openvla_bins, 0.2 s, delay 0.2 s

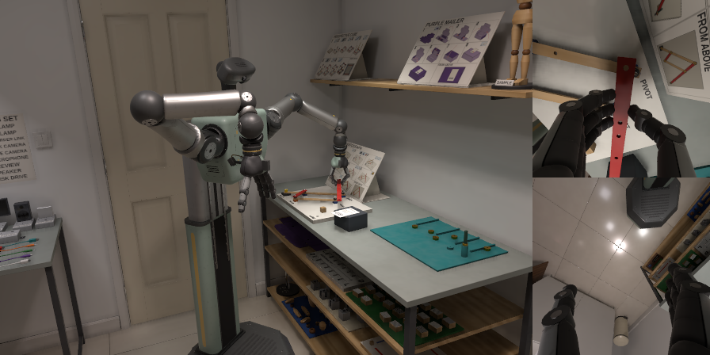R -35 70 1338, 5 96 26, 52 -25 82, 126, tips 0 -75 145, 23 74 147, 0 74 147, -23 74 147. L 399 25 2348, 2 96 27, 99 2 -14, 16, tips 0 18 144, 23 -16 146, 0 -16 146, -23 -17 146. Base. Camera 800, -5 -96 -27

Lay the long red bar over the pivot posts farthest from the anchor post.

128 128 128 128 128 128 255 128 128 128 128 128 128 128 128 128 128 128 128 128 136 127 129 154 134 3 128 128 128 128 128 128 128 128 128 128 128 128 128 128 128
